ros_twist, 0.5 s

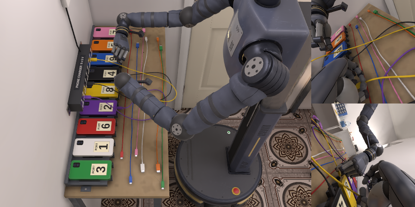R 573 -152 102, 38 64 -67, -39 76 51, 0, tips 18 36 106, 18 59 108, 7 43 74, -10 40 66, -22 40 59. L 525 -52 22, 6 2 -100, -11 99 1, 0, tips 18 -40 107, 20 -53 109, 7 -45 63, -10 -43 56, -22 -42 51. Base. Camera 368 805 1144, 2 -58 -82, -100 -3 0

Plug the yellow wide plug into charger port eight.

right_twist: {linear: {x: 0.000, y: 0.000, z: 0.000}, angular: {x: 0.00, y: 0.00, z: 0.00}}
right_gripper: {position: 0.000}
right_thumb: {thumb_x: 0.000, thumb_y: 0.000, thumb_z: 0.000}
right_index: {index_x: 0.000, index_y: 0.000, index_z: 0.000}
right_middle: {middle_x: 0.000, middle_y: 0.000, middle_z: 0.000}
right_ring: {ring_x: 0.000, ring_y: 0.000, ring_z: 0.000}
right_little: {little_x: 0.000, little_y: 0.000, little_z: 0.000}
left_twist: {linear: {x: 0.000, y: 0.000, z: 0.000}, angular: {x: 0.00, y: 0.00, z: 0.00}}
left_gripper: {position: 0.000}
left_thumb: {thumb_x: 0.003, thumb_y: -0.006, thumb_z: -0.004}
left_index: {index_x: 0.001, index_y: 0.004, index_z: -0.004}
left_middle: {middle_x: 0.000, middle_y: 0.000, middle_z: 0.000}
left_ring: {ring_x: 0.000, ring_y: 0.000, ring_z: 0.000}
left_little: {little_x: 0.000, little_y: 0.000, little_z: 0.000}
cmd_vel: {linear: {x: 0.000, y: 0.000}, angular: {z: 0.000}}
